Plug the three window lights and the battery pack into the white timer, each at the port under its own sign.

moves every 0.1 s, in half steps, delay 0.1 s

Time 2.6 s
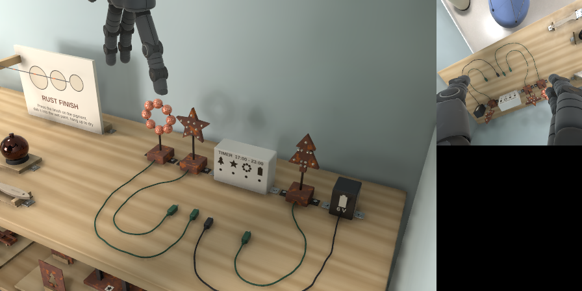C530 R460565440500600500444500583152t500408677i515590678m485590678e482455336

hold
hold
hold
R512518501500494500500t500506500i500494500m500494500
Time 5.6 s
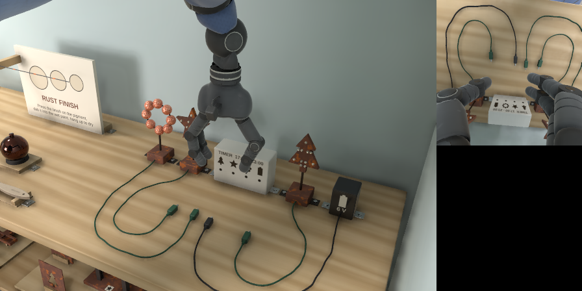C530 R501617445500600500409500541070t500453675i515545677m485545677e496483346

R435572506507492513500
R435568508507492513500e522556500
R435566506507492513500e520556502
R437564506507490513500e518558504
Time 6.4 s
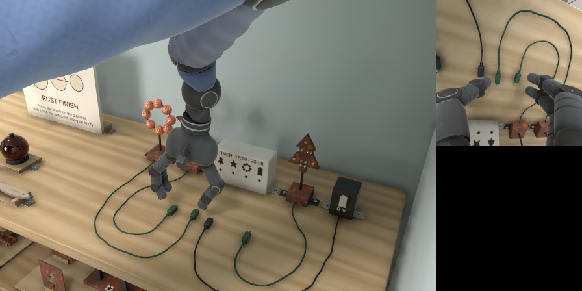C530 R479642448484598506406483530070t500453675i515545677m485545677e503503347

hold
hold
R495514489
R492532481
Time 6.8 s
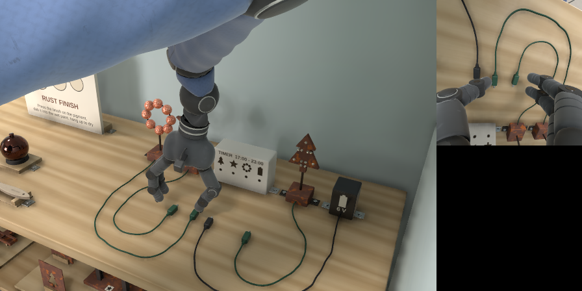C530 R477644448483598507406481529070t500453675i515545677m485545677e503504347

R494536483
R499526494
R511512495
R523502490
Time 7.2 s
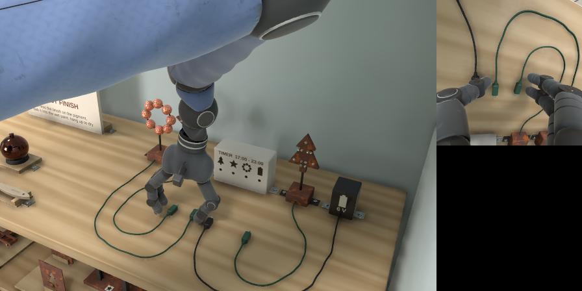C530 R476650445482598507406481529070t500453675i515545677m485545677e505508346

R532498485
R532498485t500499500e503498488
R519498492
Rt500498500
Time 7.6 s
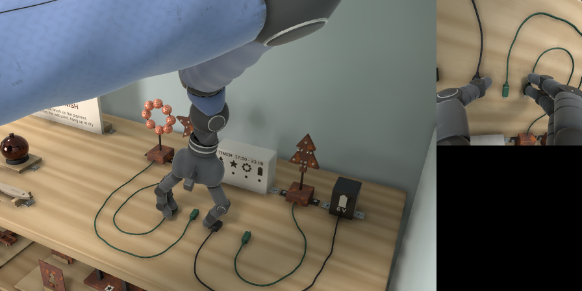C530 R483651442482598507406481529069t500454675i515545677m485545677e506508343

hold
hold
R498496500t500500499i500499499m500499499
R496484500t500506492i500491486m500491486
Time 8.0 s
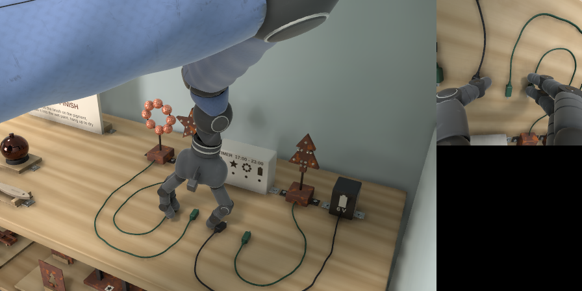C530 R484651442483598507406481529070t500453675i515545677m485545677e506508343

R498474500498502500500t500511486i500488484m500488484
R515484493495512493500t500512486i500490487m500490487
R536506483491522485500t500509491i500490495m500490495
R546516478490528483500i500491499m500490499
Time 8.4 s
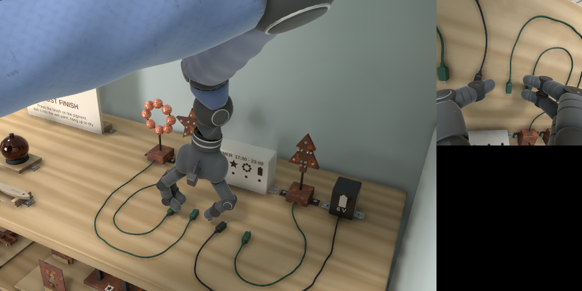C530 R485648441485599506407483533047t500464662i515533661m485533661e505506342

R548518476490528483500t500503499i500495500m500495500e508534499
R540514482491524485500t500504501i500496500m500496500e511538495
R530510485493518487500t500505501e503524506
R513502493497510492500t500503500i500499500m500499500e499506508
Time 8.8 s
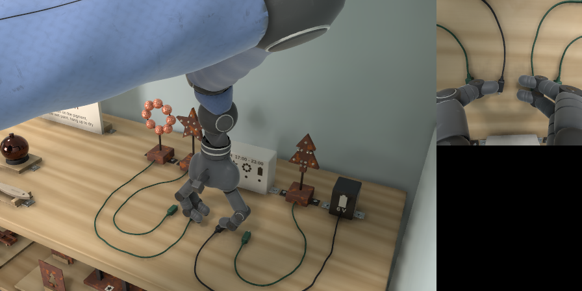C530 R496653437497600502414496551033t500470658i515525660m485525660e506510342

Rt500505498i500498499m500498499
Rt500500499
Rt500503499i500496499m500496499
Rt500503501i500496500m500496500
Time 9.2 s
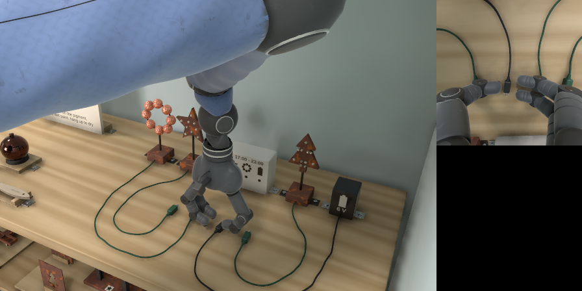C530 R498653436500600500416500555026t500475658i515523660m485523660e506510343

R500500500498498500500t500504501i500496501m500496501
R500504500498496500500t500504501i500496501m500496501
R500514500t500504500i500495500m500495500
R498522500t500504500i500495500m500495500
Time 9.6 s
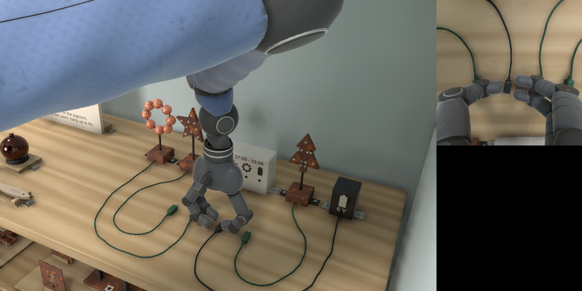C530 R498654436500600500416500554018t500478659i515519660m485518660e506511344

R498522500t500504500i500495500m500495500
R498514500t500504500i500495500m500495500
Rt500499500i500495500m500500499
R498502500t500502498i500498499m500497499
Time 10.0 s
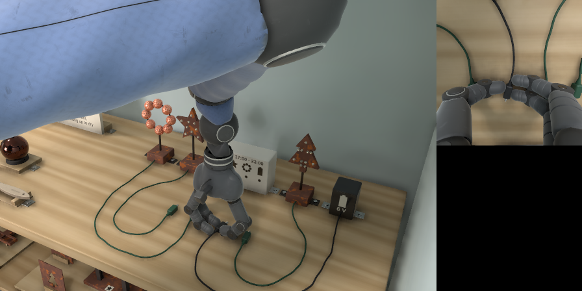C530 R498658436500600500415500553008t500482659i515513660m485513660e506514345

Rt500509495i500493496m500492496
Rt500515492i500489494m500487494
Rt500516491i500488493m500487493
hold
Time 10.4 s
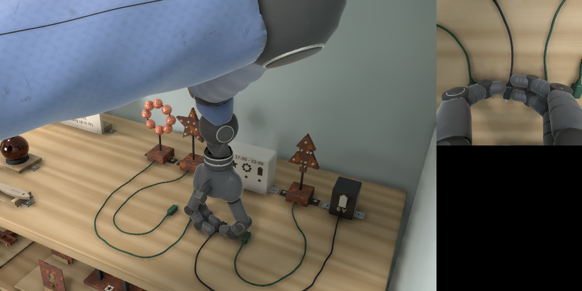C530 R498658436500600500415500553006t500483658i515511659m485513660e506514345

Rm500486493
hold
R498498500
R498492500
R498482502
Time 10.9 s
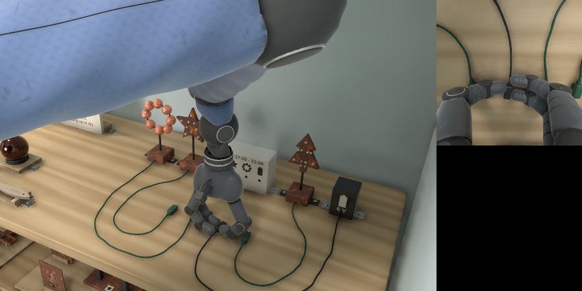C530 R498658436500600500415500553006t500484658i515510659m485513660e506514344

R505466513500498500500
R516456524500494500500e491478515
R532460541500492500500e485480533
R543472554498490502500
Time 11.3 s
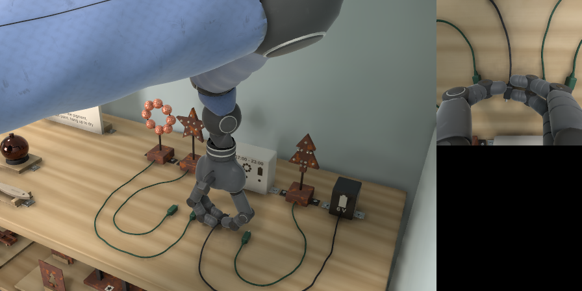C530 R500653438500600500414500552006t500484658i515510659m485513660e505510345

R548484563498488500500
R552490563498486500500
R550496563498488500500
R546500563500490498500
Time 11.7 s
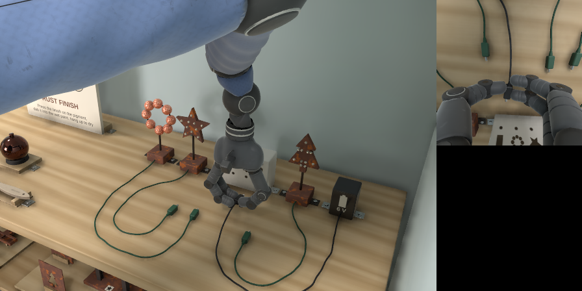C530 R510649451499600498410500544006t500484658i515510659m485513660e501510356

R531504551e488544547
R519502534e493538531
R507502515e496526518
hold
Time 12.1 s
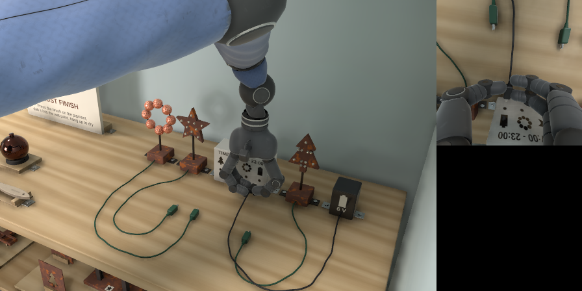C530 R518650461499600498408500540006t500484658i515510659m485513660e498516366

hold
hold
R503496506502494498500
R507494513502490498500
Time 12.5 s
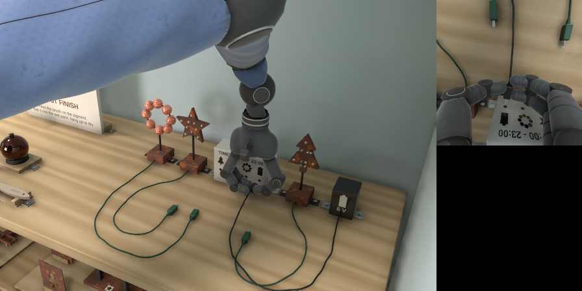C530 R518650462499600498408500540006t500484658i515510659m485513660e498516366

R507494513502492498500
R503496512
R501498510
R501496508t500513493i500491496m500488495
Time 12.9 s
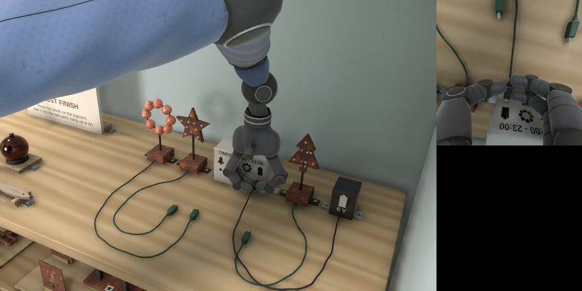C530 R520650464500600500406500535006t500484658i515510659m485513660e497516368

R503496512t500512493
R504496516t500514492i500490495m500487493
R506496517t500515491i500488494m500486492
R506496517t500516490i500487493m500485492
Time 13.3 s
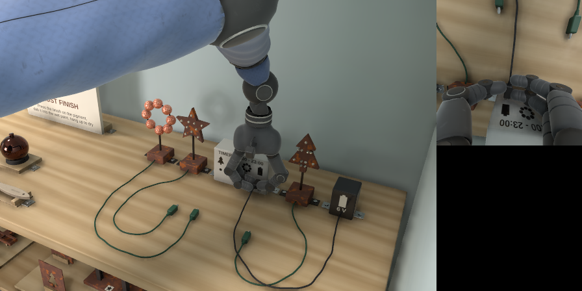C530 R521650466500600500406500535006t500484658i515511659m485513661e496517370

hold
hold
R499496506
R498494502t500508495i500496496m500493495
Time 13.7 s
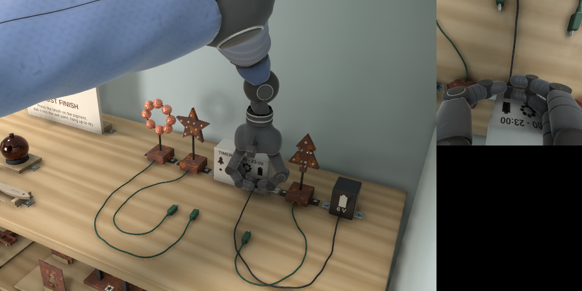C530 R522650467500600500407501536005t500484659i515510659m485513661e496518371

R496494500500500502500t500494498i500511499m500508498
Rt500484501i500515500m500518499
Rt500482501i500521502m500518500
R496492500t500487501m500513501
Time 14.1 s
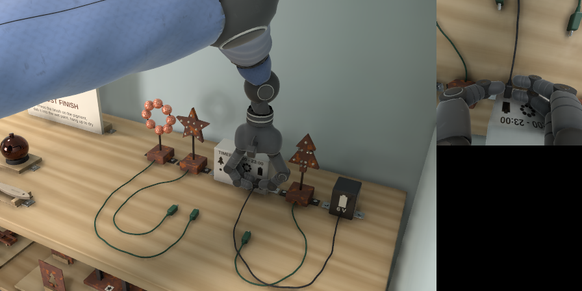C530 R521650467500600500406500535019t500478658i515518658m485520659e496517370

R496480496t500495500i500508501
R491468491
R470462479502500502500
R443464467501498506500e516474457
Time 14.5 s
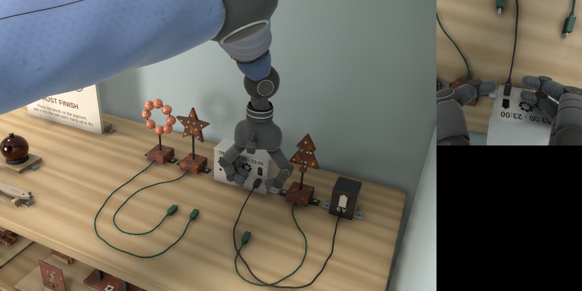C530 R521646466500600500407500535044t500465659i515532660m485532660e496515368

R423476467503496508500e518484455
R410490478505494513500e515496465
R405504485505494514500
R404508491505494514500
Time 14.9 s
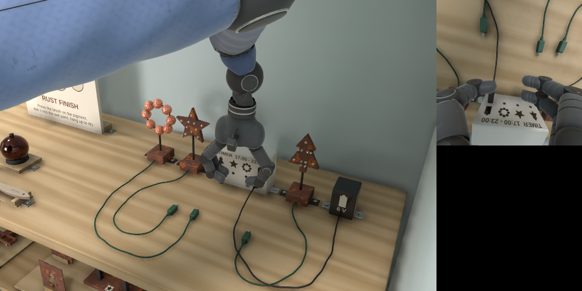C530 R509641460496600502406495534044t500465659i515532660m485532660e500510358

R404510491505496513500
R404506491505496513500
R403504489503496510500e509518485
R407502489503498508500e505512492
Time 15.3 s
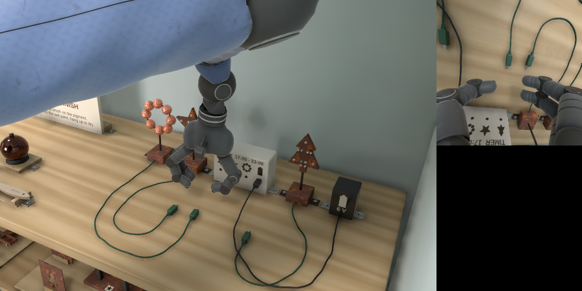C530 R486643458486599506406485529044t500465659i515532660m485532660e503513353

R420502493
R440500494
R466498497
hold
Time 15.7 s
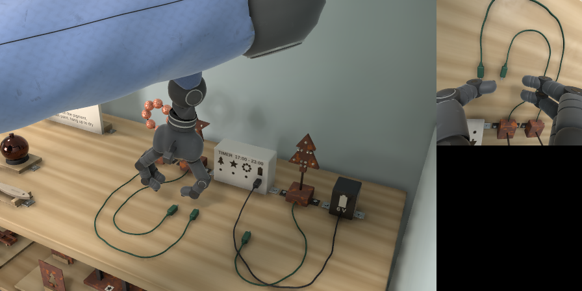C530 R471644456483598507406482528044t500465659i515532660m485532660e504514352

hold
R498498502
R496500500t500497502i500506505m500505505
R493514489500498500500t500494510i500510515m500509515
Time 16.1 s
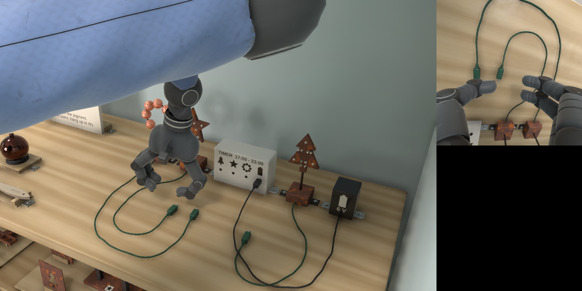C530 R469644455482598507406481528044t500465659i515532660m485532660e504515352

R492530481t500489515i500508513
R494534483
R499526492t500495506i500504504m500504504
R507514495t500496503
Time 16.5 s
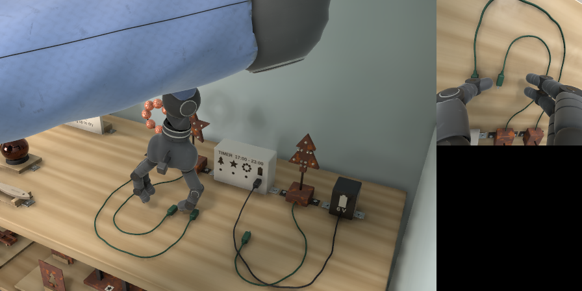C530 R468648453482598507406481527063t500456671i515542674m485542674e505518350

R514502495t500499501
R519498492t500499500
R519500492t500499499
R513498495
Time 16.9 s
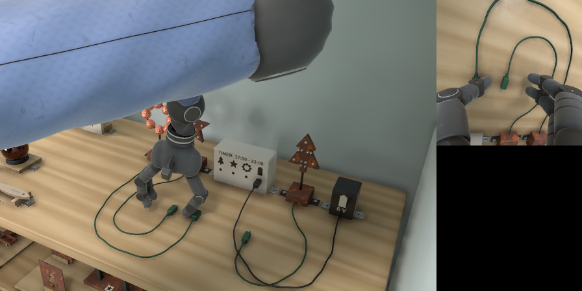C530 R470651451482598507406481527069t500454675i515546677m485546677e506519349

R504498498
Rt500499500
hold
R496496500t500503495i500495494m500496494
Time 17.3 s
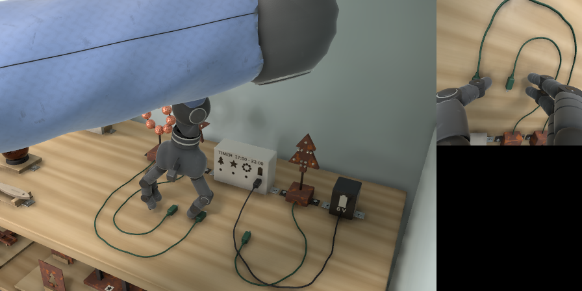C530 R473651451482598507406481527070t500454675i515546677m485546677e506519348

R494484501t500508490i500488483m500488483e498488502
R498472500498500498500t500512485i500489485m500489485
R517484492495506491500t500510489i500490491m500490491
R538506481493512485500t500506494i500490497m500490497
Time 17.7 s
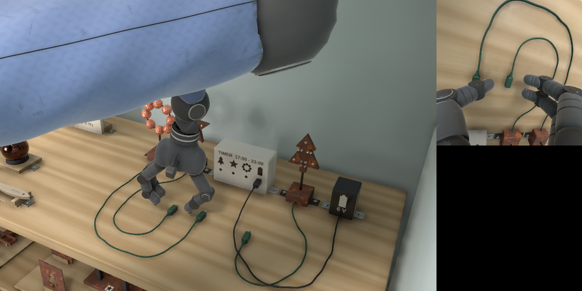C530 R472649451483598507406481527050t500462665i515534663m485534663e506516348

R548518478492516483500t500503498i500494499m500494499
R550516479492516483500t500503499i500494499m500494499
R540514482492514483500t500505500i500497500m500497500
R530508485493510487500t500503500i500500499m500500499
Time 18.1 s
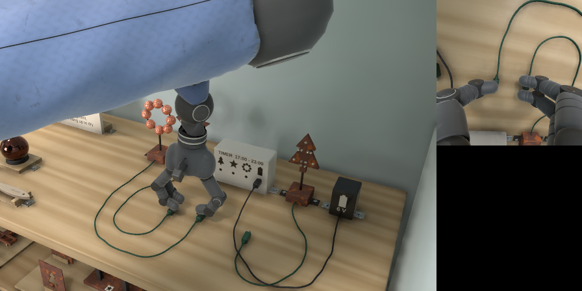C530 R482652446494600503408493538035t500469658i515526660m485526660e505516349

R515502493t500505499i500498499m500498499
Rt500502500i500499500m500499500
R498498500500500498500t500502499i500497499m500497499
Rt500506497i500494498m500494498
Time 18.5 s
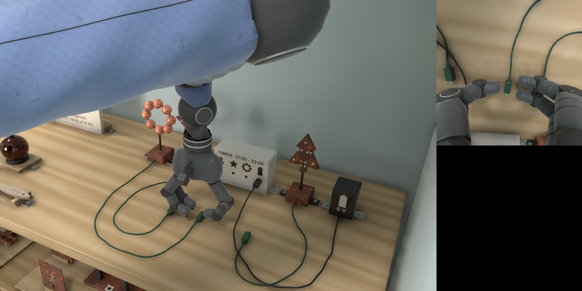C530 R487653444499600500409499542027t500474658i515524659m485524659e505515350

Rt500501500i500499500m500499500
Rt500502502i500498502m500498502
R498500500t500502502i500497502m500497502
R498506500t500504501e497504510
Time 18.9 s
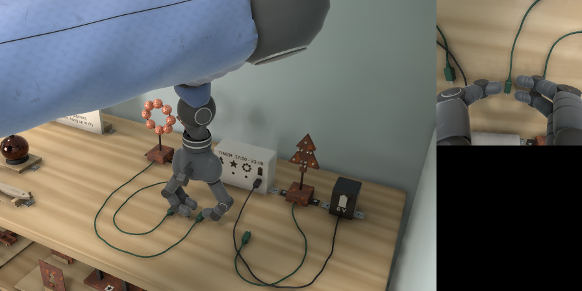C530 R487653444500600500409500542021t500477657i515521659m485521659e505515350

R498516502t500504500i500495500m500495500
R498522502t500504500i500495500m500495500
R498522500t500504500i500495500m500495500
R498514500i500495500m500495500
